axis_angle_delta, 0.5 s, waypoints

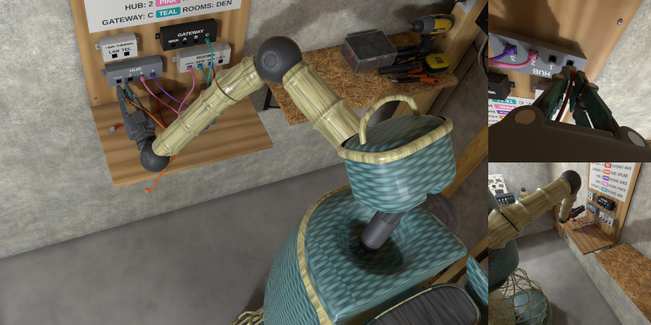R 861 230 1045, 98 3 21, -3 100 -1, 12. Base. Camera -175 522 2260, 45 -35 -82, -46 -88 12

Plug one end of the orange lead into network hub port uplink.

position: -0.1 0.1 0.1; rotation: 0.89 -0.38 0.23 0.2; gripper: 0.0
base: 0.0 0.0 0.0
